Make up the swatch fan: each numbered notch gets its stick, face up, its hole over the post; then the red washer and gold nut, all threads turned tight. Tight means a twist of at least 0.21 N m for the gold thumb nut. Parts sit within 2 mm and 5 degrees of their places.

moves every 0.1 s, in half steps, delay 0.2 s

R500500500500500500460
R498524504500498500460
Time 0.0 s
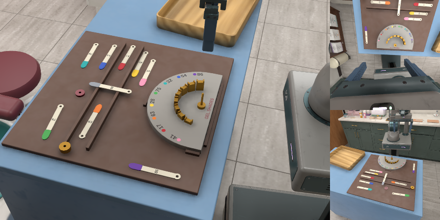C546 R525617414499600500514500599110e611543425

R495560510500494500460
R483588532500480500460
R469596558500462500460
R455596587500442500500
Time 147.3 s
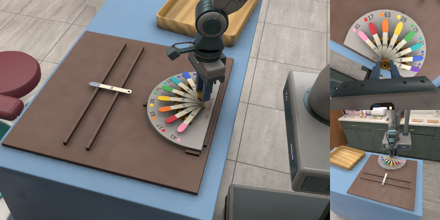C546 R528679434500600500474500597025e579550432

R500500503501612499500
R500500503501612499500
R500500503501610499500
R500500503501600499500
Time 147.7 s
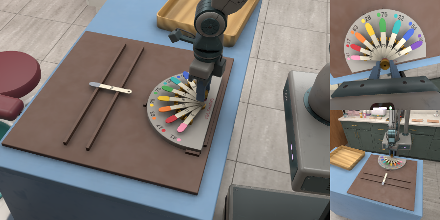C546 R528679434500600499551501586025e578550428

R500500503501588499500
R500500503501580499500
R500500503501574499500
R500500503501566499500
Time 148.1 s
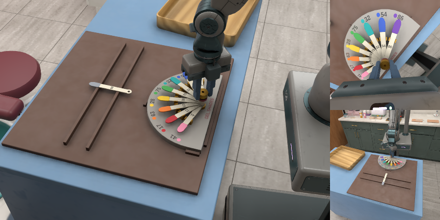C546 R528679434499600499595501531025e578550425

R500500503501560499500
R500500503501554499500
R500500503501544499500
R500500503501528499500
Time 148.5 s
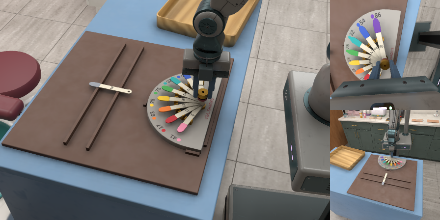C546 R528679434499600499599500484025e578550422

hold
hold
hold
hold
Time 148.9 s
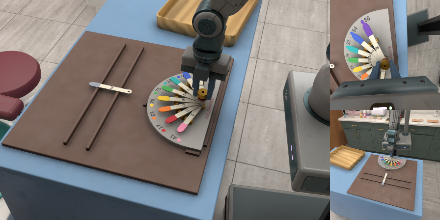C546 R528679434500600500594500465025e577550421

hold
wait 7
R500500503500500500520
hold
hold
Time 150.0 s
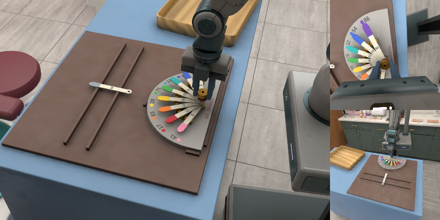C546 R528679434500600500593500464025e577550421

hold
R500496500
R500488500
R500466500
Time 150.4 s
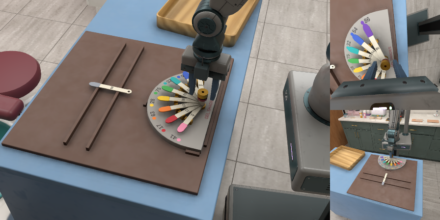C546 R528679434500600500593500464045e577550421

R500436500
R500410500
R500394500
R500394500
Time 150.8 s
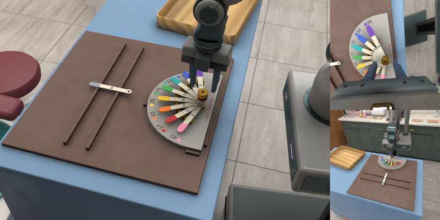C546 R528670434500600500593500464045e584548422

R499400501
R499422501
R500450500
R500478500
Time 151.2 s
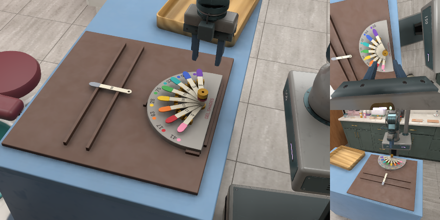C546 R528649435499600499593500465045e600544426

hold
hold
R500500500
hold
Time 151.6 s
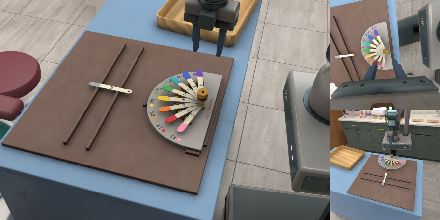C546 R528645435500600499594500465045e604544427

hold
hold
hold
hold
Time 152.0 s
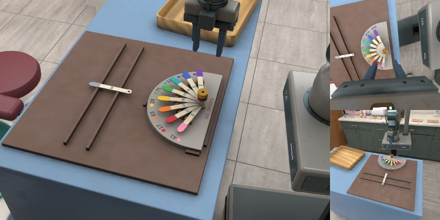C546 R528644434500600499594500465045e604544427

hold
hold
hold
hold
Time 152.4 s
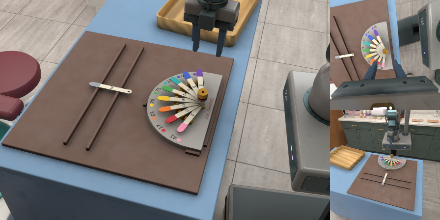C546 R528644434500600499594500465045e604544427

done
